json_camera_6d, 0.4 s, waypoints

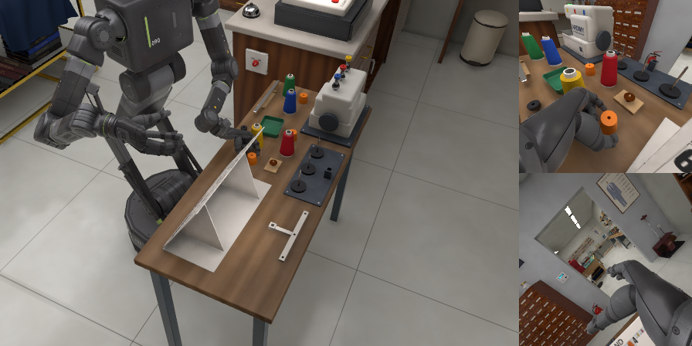R -221 -120 1167, 92 -20 34, 39 62 -68, 96, tips 15 -12 123, 21 106 124, 4 106 125, -13 107 122, -28 104 102. L -32 -64 1765, 37 89 25, -76 45 -47, 33, tips 15 -13 124, 15 -79 125, 6 -43 74, -10 -40 66, -21 -39 59. Base. Camera 1240, 3 -70 -71
{"right": {"position": [-0.221, -0.120, 1.167], "rotation": [0.071, -0.758, -0.648, 0.385, 0.620, -0.684], "gripper": 0.096, "thumb": [0.015, -0.012, 0.123], "index": [0.021, 0.106, 0.124], "middle": [0.004, 0.106, 0.125], "ring": [-0.013, 0.107, 0.122], "little": [-0.028, 0.104, 0.102]}, "left": {"position": [-0.032, -0.064, 1.765], "rotation": [0.531, 0.013, -0.847, -0.760, 0.449, -0.469], "gripper": 0.033, "thumb": [0.015, -0.013, 0.124], "index": [0.015, -0.079, 0.125], "middle": [0.006, -0.043, 0.074], "ring": [-0.010, -0.040, 0.066], "little": [-0.021, -0.039, 0.059]}, "base": [0.000, 0.000, 0.000]}

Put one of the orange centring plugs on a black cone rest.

{"right": {"position": [-0.221, -0.120, 1.166], "rotation": [0.072, -0.757, -0.650, 0.385, 0.622, -0.682], "gripper": 0.096, "thumb": [0.015, -0.012, 0.123], "index": [0.021, 0.106, 0.124], "middle": [0.004, 0.106, 0.125], "ring": [-0.013, 0.107, 0.122], "little": [-0.028, 0.104, 0.102]}, "left": {"position": [-0.033, -0.062, 1.766], "rotation": [0.531, 0.014, -0.848, -0.763, 0.444, -0.470], "gripper": 0.032, "thumb": [0.015, -0.016, 0.124], "index": [0.015, -0.078, 0.125], "middle": [0.006, -0.043, 0.075], "ring": [-0.011, -0.040, 0.066], "little": [-0.021, -0.039, 0.060]}, "base": [0.000, 0.000, 0.000]}
